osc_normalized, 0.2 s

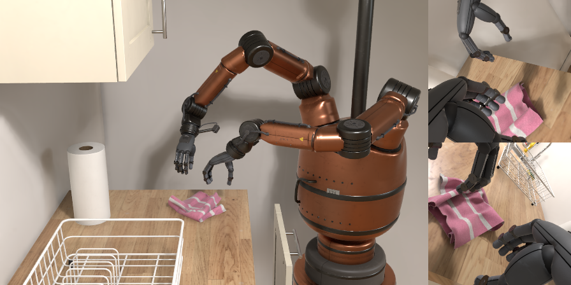R 532 -304 993, 6 4 -100, 88 46 7, 40, tips 13 13 105, 18 66 105, 3 65 105, -10 65 102. L 521 -160 989, 2 -3 -100, -48 88 -3, 50, tips 13 -8 105, 18 -71 105, 3 -71 105, -10 -71 102. Camera 1668 1024 1694, -65 -68 -33, -72 69 -1

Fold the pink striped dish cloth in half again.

[-0.003, -0.010, 0.006, 0.000, 0.000, 0.000, 0.01, 0.000, 0.000, 0.000, 0.000, 0.000, 0.000, 0.000, 0.000, 0.000, 0.000, 0.000, 0.000, 0.000, -0.014, -0.001, 0.000, 0.000, 0.000, -0.25, 0.000, 0.000, 0.000, 0.000, 0.000, 0.000, 0.000, 0.000, 0.000, 0.000, 0.000, 0.000]
